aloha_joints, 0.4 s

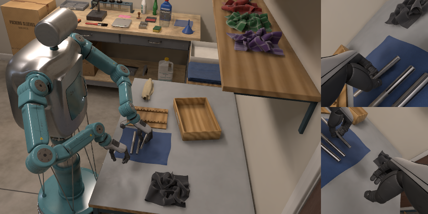R joints 43 57 -72 127 18 -70 71, 405 -211 886, 0 0 -100, 100 7 0, 30, tips 15 24 125, 21 69 125, 4 70 126. L joints 58 12 -87 84 18 -73 80, 496 2 834, 0 0 -100, -100 4 0, 1, tips 15 -38 124, 21 -54 126, 4 -55 125. Torso joints 365. Base. Camera 673 -1177 1960, -7 80 -59, 99 13 6
[1.011, 0.210, -1.515, 1.467, 0.306, -1.266, 1.393, 0.01, 0.015, -0.038, 0.124, 0.021, -0.054, 0.126, 0.004, -0.055, 0.125, 0.758, 0.997, -1.257, 2.217, 0.320, -1.218, 1.237, 0.31, 0.015, 0.024, 0.125, 0.021, 0.069, 0.125, 0.004, 0.070, 0.126, 0.365, 0.000, 0.000, 0.000]

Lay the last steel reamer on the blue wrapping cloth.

[0.993, 0.197, -1.521, 1.429, 0.286, -1.237, 1.397, 0.00, 0.015, -0.039, 0.123, 0.020, -0.053, 0.125, 0.004, -0.054, 0.124, 0.758, 0.997, -1.257, 2.217, 0.320, -1.218, 1.237, 0.31, 0.016, 0.024, 0.125, 0.021, 0.068, 0.125, 0.004, 0.070, 0.126, 0.365, 0.000, 0.000, 0.000]
